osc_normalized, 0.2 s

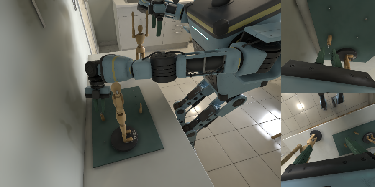R 349 -111 371, 0 0 -100, 0 100 0, 110. L 673 170 96, 6 40 -91, -99 13 0, 21. Base. Camera 530 634 629, -9 -72 -69, -99 13 0

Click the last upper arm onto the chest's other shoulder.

[0.000, 0.000, 0.000, 0.000, 0.000, 0.000, -1.00, 0.000, 0.001, -0.059, 0.000, 0.000, 0.000, 0.63, 0.000, 0.000, 0.000]
